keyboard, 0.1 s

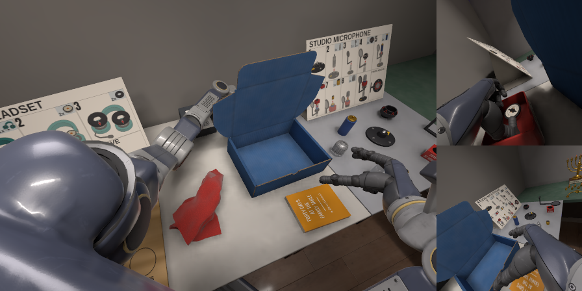R 266 358 235, -47 58 67, 82 0 58, 96, tips 15 -12 123, 23 104 125, 6 106 126, -10 40 66, -21 40 59. L 200 554 637, 52 85 3, -78 50 -39, 29, tips 16 -16 107, 16 -78 107, 6 -44 73, -10 -41 63, -22 -40 57. Base. Camera 1341, 0 78 63, 100 0 0

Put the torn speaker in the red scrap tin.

L> r1 x1 ring 0 0 1
